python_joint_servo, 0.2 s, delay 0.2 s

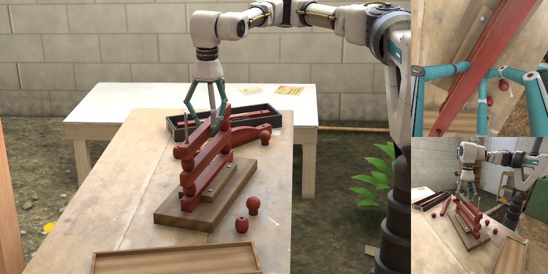R joints 93 58 -86 123 91 -92 -96, 512 -232 928, 1 2 -100, -94 34 0, 16, tips 0 -23 199, 3 9 195, -4 9 195. Torso joints 315. Base. Camera 494 1457 1612, 2 -92 -39, -100 0 -4
arm.servo_j([1.618, 1.021, -1.495, 2.153, 1.597, -1.607, -1.668])
arm.gripper.move(0.016)
arm.move_thumb(0.000, -0.023, 0.199)
arm.move_index(0.003, 0.009, 0.195)
arm.move_middle(-0.004, 0.009, 0.195)
torso.move(0.315)
base.move(0.000, 0.000, 0.000)

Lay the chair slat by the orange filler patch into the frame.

arm.servo_j([1.614, 1.022, -1.496, 2.152, 1.593, -1.603, -1.669])
arm.gripper.move(0.001)
arm.move_thumb(0.000, -0.023, 0.200)
arm.move_index(0.003, 0.009, 0.196)
arm.move_middle(-0.004, 0.009, 0.196)
